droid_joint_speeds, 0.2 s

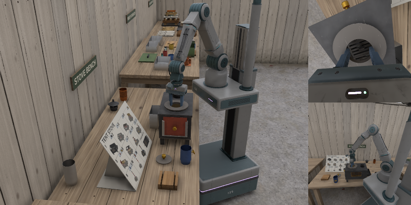R joints -17 25 13 118 -9 38 -10, 444 206 885, 0 0 -100, 73 -69 0, 51. Torso joints 486. Base. Camera 1087 1587 1625, -31 -85 -43, -94 35 -2

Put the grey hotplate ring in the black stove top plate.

[-0.01, 0.05, -0.01, 0.02, -0.02, -0.07, 0.02, 0.37, 0.000, 0.000, 0.000, 0.00]
